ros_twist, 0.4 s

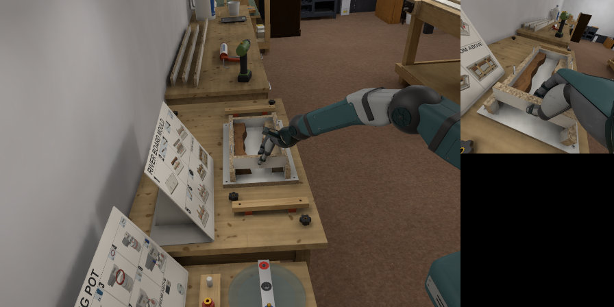R 704 470 46, -2 51 -86, 100 -3 -4, 12, tips 15 30 125, 18 57 126, 6 58 125. Base. Camera -314 537 732, 84 3 -54, -1 -100 -7

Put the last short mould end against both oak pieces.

twist: {linear: {x: 0.000, y: -0.002, z: -0.009}, angular: {x: 0.00, y: 0.00, z: 0.00}}
gripper: {position: 0.001}
thumb: {thumb_x: 0.000, thumb_y: 0.000, thumb_z: 0.000}
index: {index_x: 0.000, index_y: 0.000, index_z: 0.000}
middle: {middle_x: 0.000, middle_y: 0.000, middle_z: 0.000}
cmd_vel: {linear: {x: 0.000, y: 0.000}, angular: {z: 0.000}}
